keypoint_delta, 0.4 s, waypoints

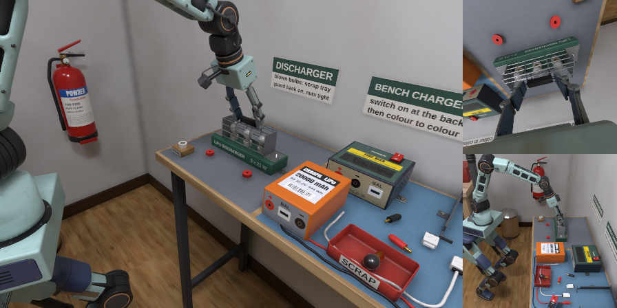R 57 293 735, 30 91 28, -70 1 72, 72. Base. Camera 417, 1 49 87, 100 -3 0

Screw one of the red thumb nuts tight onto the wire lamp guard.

R482474481500500506487504491 B500500500
